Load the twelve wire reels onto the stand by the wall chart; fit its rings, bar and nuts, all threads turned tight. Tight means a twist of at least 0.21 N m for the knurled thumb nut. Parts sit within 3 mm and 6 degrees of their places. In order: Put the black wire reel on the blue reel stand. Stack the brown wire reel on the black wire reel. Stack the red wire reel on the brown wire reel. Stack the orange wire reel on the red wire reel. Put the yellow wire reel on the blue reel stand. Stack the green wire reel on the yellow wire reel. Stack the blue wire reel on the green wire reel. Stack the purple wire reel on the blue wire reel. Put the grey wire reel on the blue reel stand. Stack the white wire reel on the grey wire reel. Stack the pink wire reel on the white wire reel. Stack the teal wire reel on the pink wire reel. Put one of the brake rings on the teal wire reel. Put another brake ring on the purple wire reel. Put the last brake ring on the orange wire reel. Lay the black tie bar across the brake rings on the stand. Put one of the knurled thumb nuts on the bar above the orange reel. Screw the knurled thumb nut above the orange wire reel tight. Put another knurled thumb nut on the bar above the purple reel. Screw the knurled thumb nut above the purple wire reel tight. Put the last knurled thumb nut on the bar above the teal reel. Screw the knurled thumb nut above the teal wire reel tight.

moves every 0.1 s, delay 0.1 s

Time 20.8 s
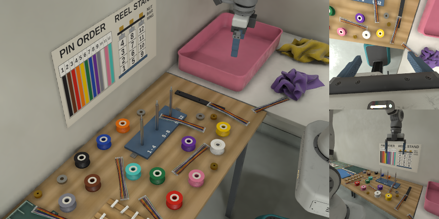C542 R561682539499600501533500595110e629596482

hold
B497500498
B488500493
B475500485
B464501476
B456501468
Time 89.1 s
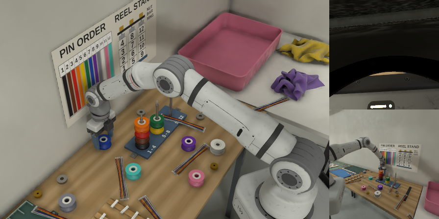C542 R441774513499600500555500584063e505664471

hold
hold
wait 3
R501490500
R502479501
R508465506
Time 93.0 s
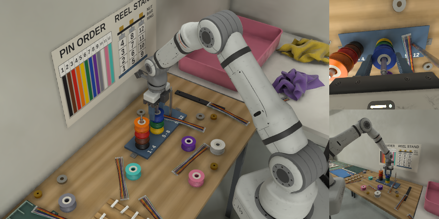C542 R492756532499600500555500584054e535634480

hold
hold
R500500500500500500516
hold
hold
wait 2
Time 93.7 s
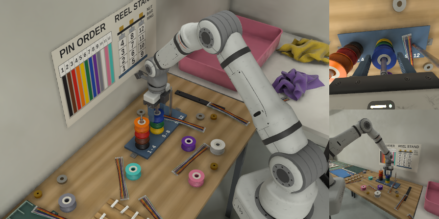C542 R492756532499600500555500584070e535634480

hold
R500494500
R500485500
R504476498
R510473493
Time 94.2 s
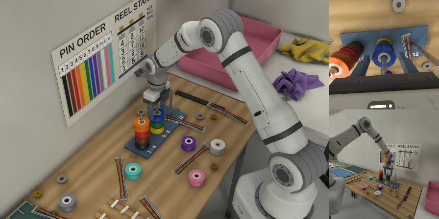C542 R492752532499600500555500584070e536631478

R520483487
R531501480
R539516476
R543523474
R543524473
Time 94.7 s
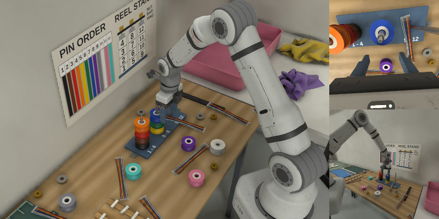C542 R508753522499600501555500584070e543623475

R542525473
R535526477
R524527484
R513522492
R505513497
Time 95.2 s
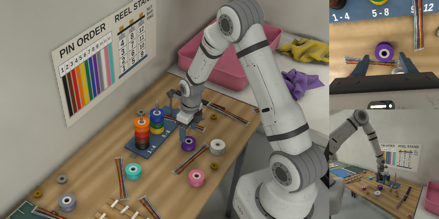C542 R522765513499600500555500584070e546624478

R501505499
hold
hold
hold
hold
R500508500
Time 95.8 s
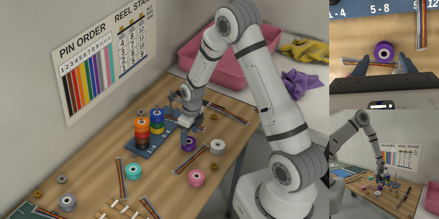C542 R523767512499600500555500584070e545625478

R500517501
R500521500
R500518500
R500510500
R500504500
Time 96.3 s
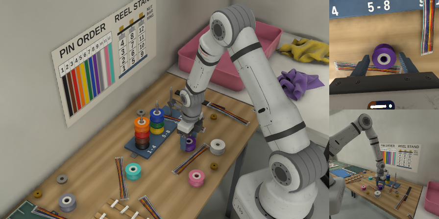C542 R523775512499600500555500584070e543631483

hold
R500499500500500500481
hold
hold
R500500500
hold
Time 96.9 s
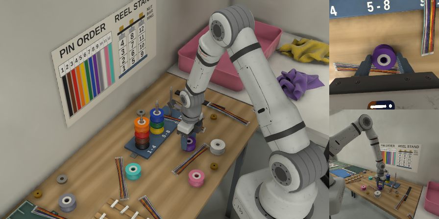C542 R523775513499600500555500584056e543631483

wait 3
R500491500
R499481501
R495466503
R491456505
R485451510
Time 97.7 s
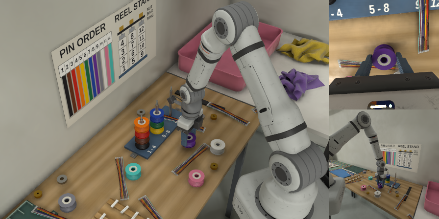C542 R521763514499600500555500584055e546623477

R481451512
R478453514
R477454515
R474457516
R471461518
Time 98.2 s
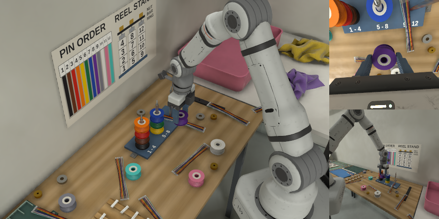C542 R512741520499600500555500584055e549615468

R466470522
R463479524
R466489522
R472496517
R484500510
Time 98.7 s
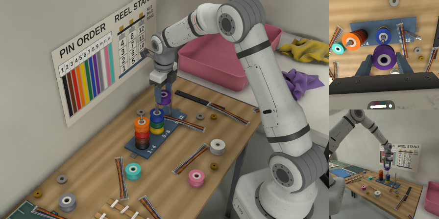C542 R494730531500600500555500584055e543620471

R492500505
hold
hold
hold
R500508500
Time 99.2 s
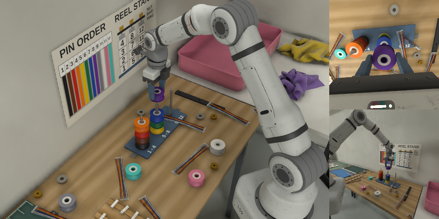C542 R492730532499600500555500584055e542622472

R500516500
R500524500
R500526500
R500528500
R500529500
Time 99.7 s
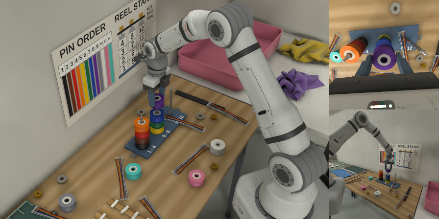C542 R492742532499600500555500584055e539626475

R500525500
R500518500
R500509500
hold
hold
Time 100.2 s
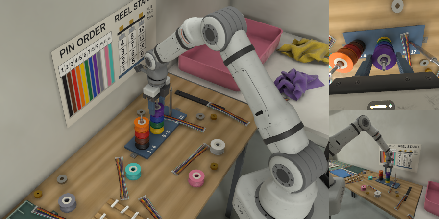C542 R492749532499600500555500584055e537630478

R500499500500499500515
hold
R500499500500500500500
hold
R500500500
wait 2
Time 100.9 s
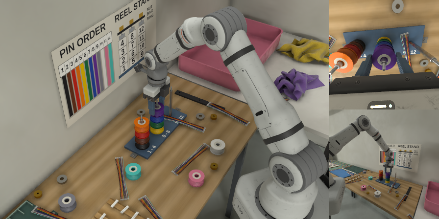C542 R492749532499600500554500584060e537630478

hold
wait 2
R500498500
R500490500
R501479500500500500520
R505467503500501500500
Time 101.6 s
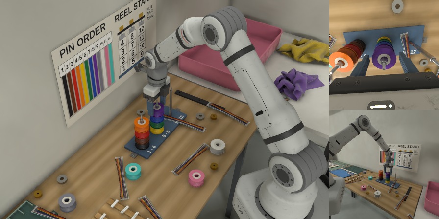C542 R492746532499600500554500584070e538628476

R511461508500502500500
R522470518500505500500
R533485527500507500500
R540503532500509500500
R541515532500509500500
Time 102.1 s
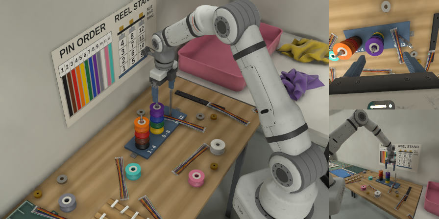C542 R502734540499600500561500580090e546624477

R538527529500510500500
R534535527500510500500
R531541525500509499500
R528542522500509499500
R522543518501509500500
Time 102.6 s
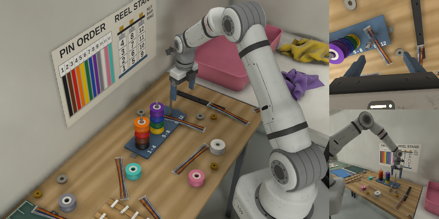C542 R521751555499600500574500567090e551634491

R516543513501509500500
R509539507501507500500
R504531503500505500500
R501518501500503500500
R501508500
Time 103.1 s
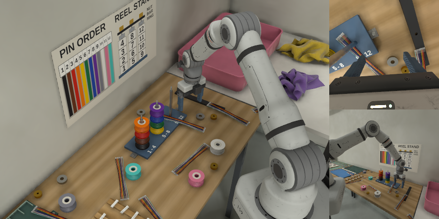C542 R526768559499600500581500559090e552645498

R500502500
hold
hold
hold
R499504502500498500500
R499508503500495500500
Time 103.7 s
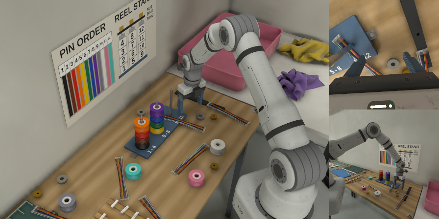C542 R526769559499600501581500559090e551645499

R498513504500494500500
R498513503500495500500
R498512499
R498507495
R497503490
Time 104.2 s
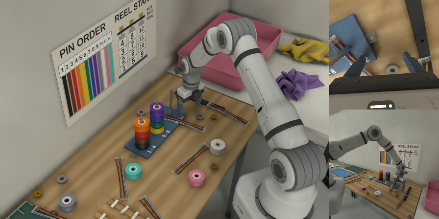C542 R525775560500600500577500564090e550650501

R496500488
R496500486
R496499487
R497496491
R498491497
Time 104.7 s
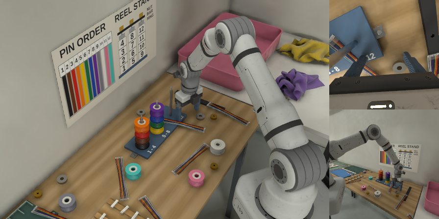C542 R523775554499600500577500564090e548646498

R499482500
R500476500
R500480500
R500490500
hold
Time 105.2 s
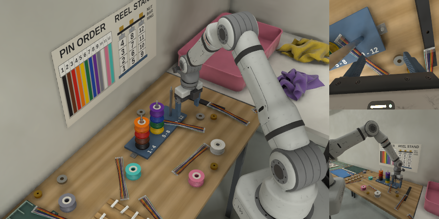C542 R523767554499600501577500564090e550641495

hold
R500488500
R500475500
R500457500
R501446500
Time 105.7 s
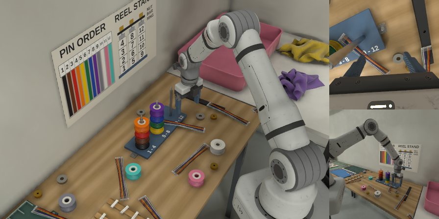C542 R523760554499600500577500564090e551636492

R500439501
R499440499500500500480
R492448491500499500500
R483459481
R471476469500498500500
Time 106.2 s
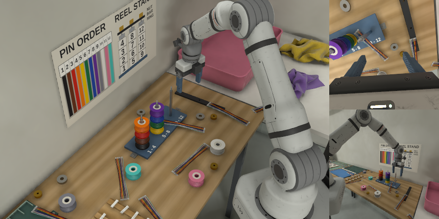C542 R521732551499600501576500565079e555622480

R463491460500497500500
R459501456500497500500
R458505455499497500500
R459506455499497500500
R459507455500497500500
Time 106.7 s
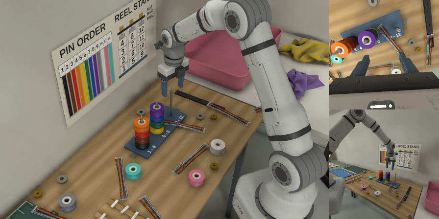C542 R502730531499600501573500568070e546617469

R459507456500497500500
R459507456500497500500
R459507456499497500500
R459507455499497501500
R459507455500497501500
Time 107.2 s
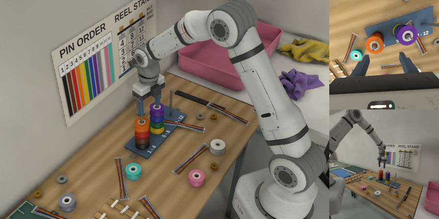C542 R481733509500600500569500572070e535618460

R459507456500497501500
R459507456500497500500
R459507456499497500500
R459507455500497500500
R459507455500497501500
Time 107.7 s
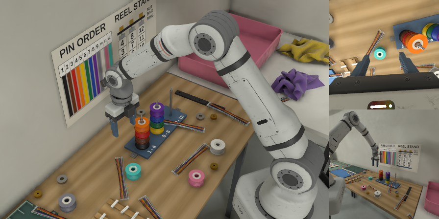C542 R461737487500600500565500576070e524622450

R459507455500497501500
R459507456499497500500
R459507456499497500500
R459507456500497500500
R459507455500497501500
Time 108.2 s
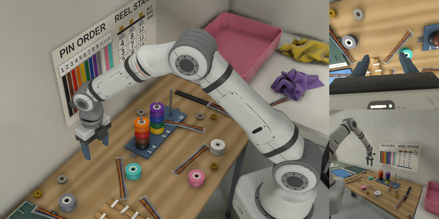C542 R438741462500600500561500579070e511630440

R460509456500497501500
R463516460500497501500
R468525466500497500500
R478536477499497500500
R488543487499497500500
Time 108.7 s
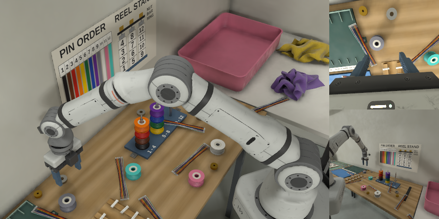C542 R421748445499600501557500582070e499645431

R496543496
R499537499500498501500
R501524501
R501511501
hold
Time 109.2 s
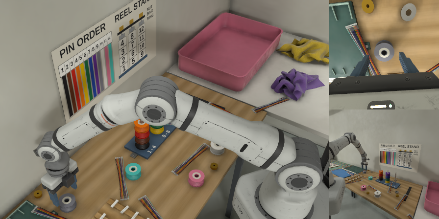C542 R419766443499600500555500584070e495654432

R500500500
hold
hold
R500508500
R500517500
R500522500
